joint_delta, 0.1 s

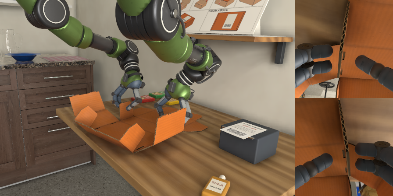R joints -4 29 48 42 -92 101, 541 -106 844, -38 1 -93, -5 -100 0, 28, tips 0 -23 130, 12 22 131, -12 22 130. L joints -5 33 41 41 -93 95, 551 108 845, -37 2 -93, -5 -100 0, 28, tips 0 23 130, 12 -22 131, -12 -22 130. Torso joints 736. Base. Camera -99 -521 1135, 76 60 -26, 63 -78 3

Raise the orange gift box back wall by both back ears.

R500500500500500500498t500502500i500497500m500498500 L500499502500499501497t500497499i500503500m500502500 B500500500
